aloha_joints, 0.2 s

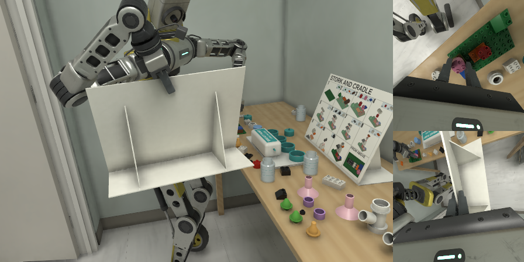R joints 106 111 -70 108 -54 115 -16, 219 -441 391, 12 45 -88, 50 -79 -34, 3. L joints 82 50 -121 129 -112 70 -122, 255 193 54, -13 6 -99, 44 90 0, 31. Torso joints 454. Base. Camera 521 -1142 552, -30 88 -36, 95 29 -9
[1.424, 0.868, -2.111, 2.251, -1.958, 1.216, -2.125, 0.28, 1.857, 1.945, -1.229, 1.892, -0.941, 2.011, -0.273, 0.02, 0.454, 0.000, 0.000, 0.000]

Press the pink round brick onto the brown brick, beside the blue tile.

[1.421, 0.873, -2.113, 2.246, -1.961, 1.212, -2.131, 0.19, 1.857, 1.944, -1.227, 1.890, -0.938, 2.013, -0.271, 0.00, 0.454, 0.000, 0.000, 0.000]
